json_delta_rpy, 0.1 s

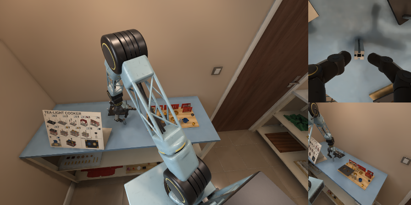R 676 113 970, 1 -2 -100, 49 -87 3, 30, tips 0 -28 176, 30 124 158, 0 25 178, -30 125 157. Base. Camera 13 166 1758, 63 -33 -70, -46 -89 0

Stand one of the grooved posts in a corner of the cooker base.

{"arm": {"position": {"x": -0.4, "y": 0.1, "z": -5.7}}}
